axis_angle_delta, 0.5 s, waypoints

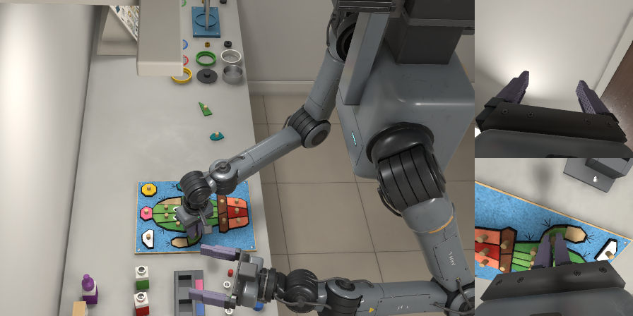R 423 -40 39, 0 0 -100, 86 51 0, 11. L 428 296 399, 97 -26 -3, 26 97 0, 94. Base. Camera 486 907 1470, -11 -65 -75, -99 8 8

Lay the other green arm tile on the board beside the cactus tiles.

right position: 0.0 0.0 -1.0; rotation: 0.08 0.00 1.00 0.1; gripper: 0.0
